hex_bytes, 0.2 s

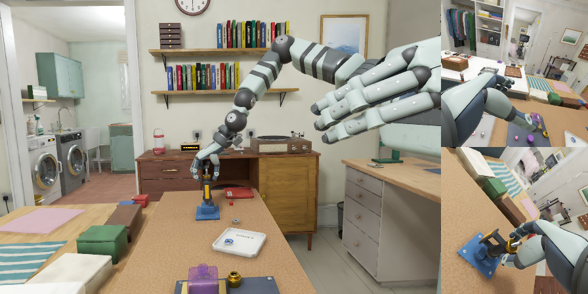R -50 219 836, 0 100 0, -100 0 -3, 37, tips 13 15 104, 20 64 105, 5 65 105, -8 34 55. L 132 8 256, -42 48 77, 89 4 46, 81, tips 13 10 103, 18 -89 104, 3 -89 105, -11 -90 102. Base. Camera 338, 0 14 99, 100 2 0

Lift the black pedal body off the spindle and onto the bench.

8037FD86680080080088C800800800800800800800800800800800800800800800800800800000800800800800800800800800800800800800800800800
